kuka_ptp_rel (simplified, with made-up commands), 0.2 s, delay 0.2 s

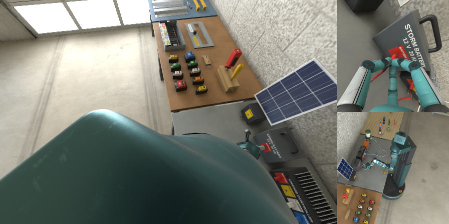R joints 41 -5 117 37 -78 41, 463 -235 62, 70 -53 -48, -34 -83 44, 0, tips 0 -10 152, 4 2 149, -10 6 152. Torso joints 646. Base. Head 41 64. Camera 75 42 720, 33 29 -90, 66 -75 0

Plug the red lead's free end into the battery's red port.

PTP_REL {A1 0.02, A2 0.40, A3 -0.42, A4 0.01, A5 0.00, A6 -0.02}
GRIP(0.0)
